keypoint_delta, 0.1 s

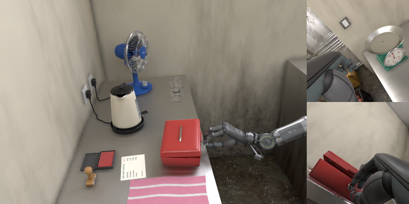R 174 765 971, -90 42 12, -42 -91 5, 13, tips 18 40 148, 28 70 149, 8 71 149, -12 48 79, -25 47 71. L 156 360 32, 0 100 0, 100 0 0, 114, tips 18 13 147, 25 -124 148, 5 -124 149, -15 -125 145, -33 -123 122. Camera 802, -5 48 87, 100 10 0

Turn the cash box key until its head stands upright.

R496501500496493501502506500t500504500i500495500m500496500r500500499l500500500 L501500500499500499499500499
